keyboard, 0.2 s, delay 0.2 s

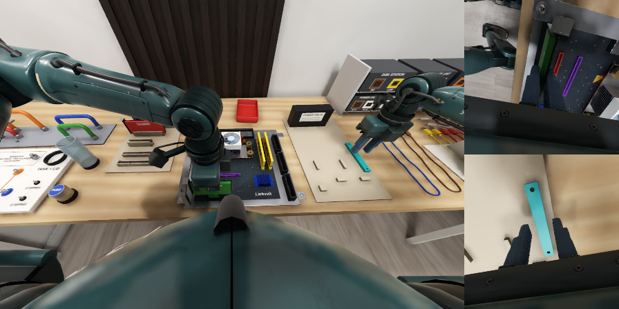R 435 385 348, 0 100 0, 100 0 5, 32. L -48 342 191, 0 100 0, -3 0 100, 7. Base. Head 0 50. Camera 428, 0 77 64, 100 0 0

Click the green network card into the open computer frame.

L> f5 x7
